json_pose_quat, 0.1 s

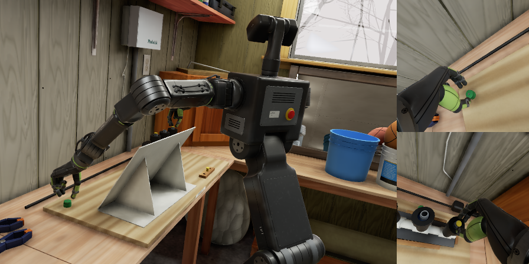R 608 47 203, -3 13 -99, 92 38 2, 19, tips 14 30 124, 24 65 125, 6 63 125, -10 40 64, -22 39 58. L 227 670 66, 0 0 -100, -76 -65 0, 32, tips 14 -23 124, 23 -70 126, 6 -70 125, -10 -40 66, -21 -39 60. Base. Camera -830 901 584, 79 -56 -24, -55 -83 12
{"right": {"position": [0.608, 0.047, 0.203], "rotation": [0.051, -0.555, -0.829, -0.046], "gripper": 0.019, "thumb": [0.014, 0.030, 0.124], "index": [0.024, 0.065, 0.125], "middle": [0.006, 0.063, 0.125], "ring": [-0.010, 0.040, 0.064], "little": [-0.022, 0.039, 0.058]}, "left": {"position": [0.227, 0.670, 0.066], "rotation": [0.000, 0.908, -0.419, 0.000], "gripper": 0.032, "thumb": [0.014, -0.023, 0.124], "index": [0.023, -0.070, 0.126], "middle": [0.006, -0.070, 0.125], "ring": [-0.010, -0.040, 0.066], "little": [-0.021, -0.039, 0.060]}, "base": [0.000, 0.000, 0.000]}

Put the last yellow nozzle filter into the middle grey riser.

{"right": {"gripper": 0.020, "thumb": [0.015, 0.030, 0.124], "index": [0.024, 0.064, 0.125], "middle": [0.006, 0.064, 0.125], "ring": [-0.010, 0.040, 0.066], "little": [-0.021, 0.039, 0.060]}, "left": {"position": [0.227, 0.670, 0.065], "thumb": [0.015, -0.023, 0.124], "index": [0.023, -0.071, 0.126], "middle": [0.006, -0.071, 0.125], "little": [-0.020, -0.039, 0.059]}}
